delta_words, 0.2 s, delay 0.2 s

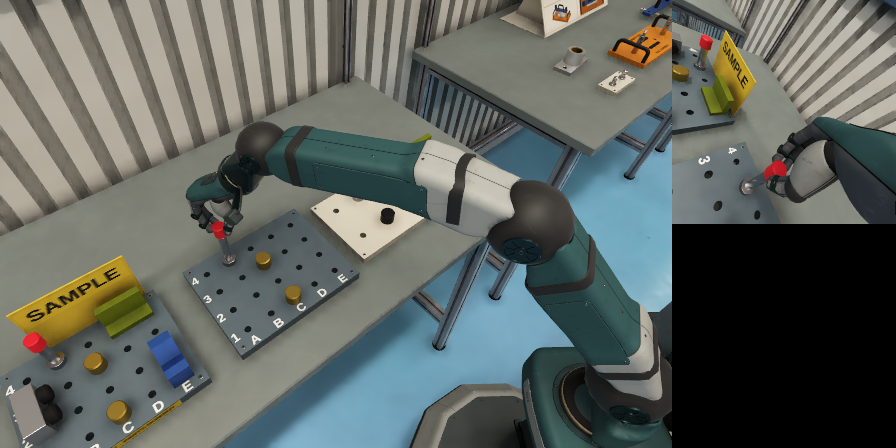R -211 604 506, 0 100 0, -91 0 41, 15, tips 15 29 124, 24 60 125, 6 59 125. Base. Camera 733, 0 76 65, 100 -1 0

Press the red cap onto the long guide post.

R down 10 close 15t503518494i498488495m500494498 B500500500
